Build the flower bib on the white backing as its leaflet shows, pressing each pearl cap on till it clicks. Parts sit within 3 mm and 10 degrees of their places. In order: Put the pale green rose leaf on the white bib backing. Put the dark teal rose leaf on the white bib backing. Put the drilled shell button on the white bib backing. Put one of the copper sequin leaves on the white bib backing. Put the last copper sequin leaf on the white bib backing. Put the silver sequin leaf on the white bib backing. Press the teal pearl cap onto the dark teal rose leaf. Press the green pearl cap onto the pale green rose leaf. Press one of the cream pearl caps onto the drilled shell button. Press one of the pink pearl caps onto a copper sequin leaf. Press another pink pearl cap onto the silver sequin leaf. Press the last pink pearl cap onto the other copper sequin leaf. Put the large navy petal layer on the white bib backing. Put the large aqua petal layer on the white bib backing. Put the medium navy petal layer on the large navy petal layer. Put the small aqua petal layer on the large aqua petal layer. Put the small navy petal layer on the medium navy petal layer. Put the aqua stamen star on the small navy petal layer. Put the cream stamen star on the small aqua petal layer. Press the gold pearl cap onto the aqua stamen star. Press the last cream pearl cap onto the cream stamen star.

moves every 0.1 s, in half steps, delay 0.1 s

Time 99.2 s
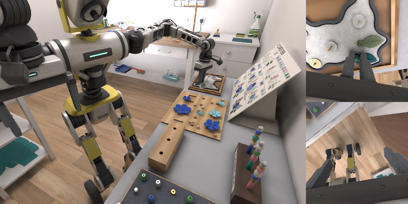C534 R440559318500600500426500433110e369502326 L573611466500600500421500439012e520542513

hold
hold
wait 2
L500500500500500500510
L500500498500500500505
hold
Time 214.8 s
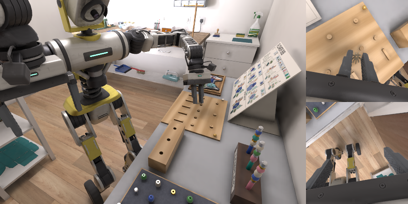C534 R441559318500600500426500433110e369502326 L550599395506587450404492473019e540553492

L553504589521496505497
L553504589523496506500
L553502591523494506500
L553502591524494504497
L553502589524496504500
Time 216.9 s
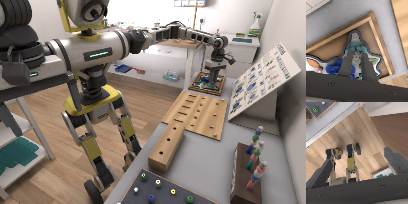C534 R441559318500600500426500433110e369502326 L585606453501600495408498461019e531544504

L500504500
L500506500
L500506500
L500506500
L500506500
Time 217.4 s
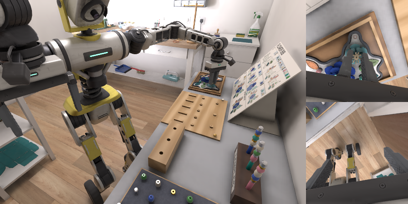C534 R441559318500600500426500433110e369502326 L585607453501600495408499461019e531544504

L500508500
hold
L500502500502500500497
hold
L500500500500500500497
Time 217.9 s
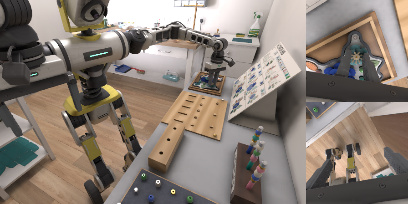C534 R441559318500600500426500433110e369502326 L585608453501600495408499461024e532544504

hold
hold
hold
L500500500500500500510
L500500500500500500505
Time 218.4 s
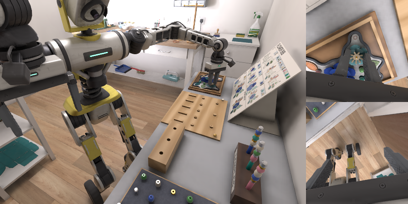C534 R441559318500600500426500433110e369502326 L585608453500600495408499461028e532544504

L499488498
L498470491
L491462469500500500497
L482468436
L476482412502500500497
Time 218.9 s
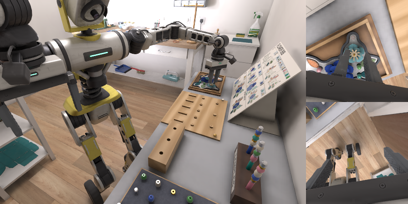C534 R441559318500600500426500433110e369502326 L584603450501600495408499461030e532545503

L472494403
L470498400502500500497e540528446
L471500399
L471498397
L471502399
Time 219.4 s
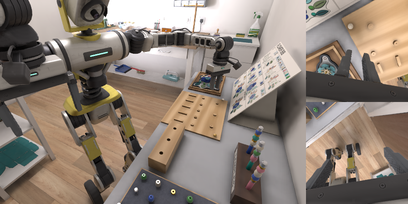C534 R441559318500600500426500433110e369502326 L577600424500600497408499461024e542553489

L470500400502500500500
L470500400
L471500399
L471500399
L470500400502500500500
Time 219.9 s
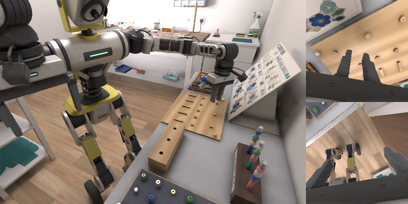C534 R441559318500600500426500433110e369502326 L568600396500600498408499461024e550559465

L470500400
L470500400
L472502403500500498500
L475506414
L480510429
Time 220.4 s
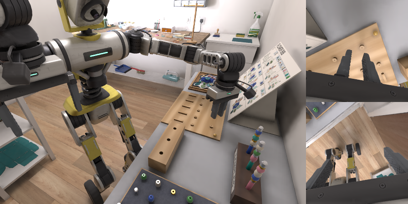C534 R441559318500600500426500433110e369502326 L560601368500600500408500461024e549561438

L487516452500500500500
L494522474
L498522491
hold
L500502500
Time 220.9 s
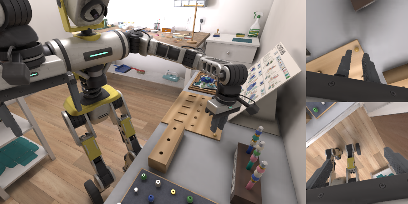C534 R441559318500600500426500433110e369502326 L557605356500600500408500461024e545562427

hold
hold
L502512500
L501524502
L501528502
L500522500
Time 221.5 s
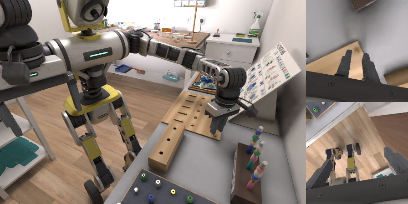C534 R441559318500600500426500433110e369502326 L557608357500600500408500461024e545563427

L500518500
L500512500
L500506500
hold
L500500500500500500476
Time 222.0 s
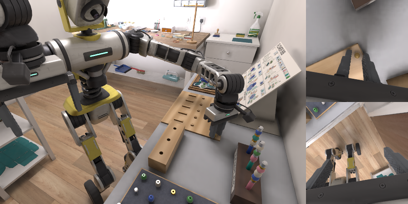C534 R441559318500600500426500433110e369502326 L557612357500600500408500461024e545565427

hold
hold
hold
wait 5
L500496500
L500490500
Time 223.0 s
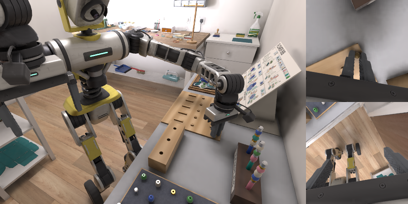C534 R441559318500600500426500433110e369502326 L557612357500600500408500461012e545565427

L500480500
L500472500
L500472500
L500478500
L500488500
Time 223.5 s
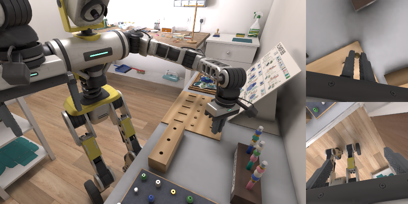C534 R441559318500600500426500433110e369502326 L557607357500600500408500461012e545562427

hold
hold
L504484517
L508470537
L515476567
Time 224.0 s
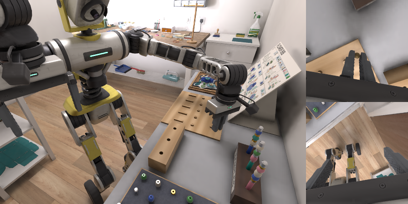C534 R441559318500600500426500433110e369502326 L557604358500600500408500461012e546561428

L522490591
L525498603
L525500603
L525502603501498502500
L525500604
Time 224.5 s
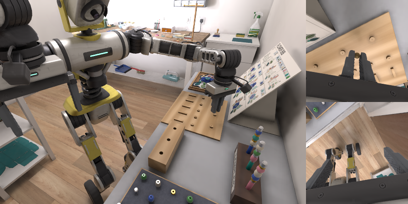C534 R441559318500600500426500433110e369502326 L563601382500600500408500461012e550561452

L523500604
L523500602
L525500603500498500500
L525500603
L525500603
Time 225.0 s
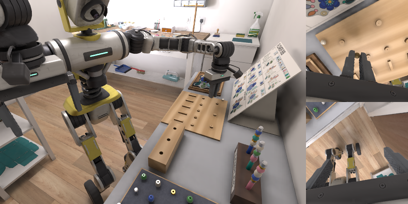C534 R441559318500600500426500433110e369502326 L570601411500600500409500460012e547557478

L525500603
L525500603
L525500603500498500500
L523500604
L523500604
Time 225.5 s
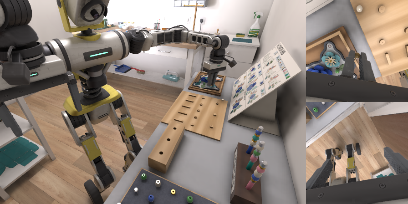C534 R441559318500600500426500433110e369502326 L577601439500600499409500459012e536548499

L524502600
L523502594
L520504581502498499500
L517506566e482492514
L510512544e489502510
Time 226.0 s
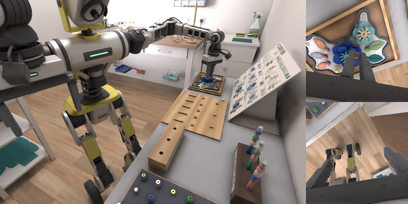C534 R441559318500600500426500433110e369502326 L583601466500600500409500458012e525539509

L505516524500500500500e495500505
L502512509
L501506502
hold
hold
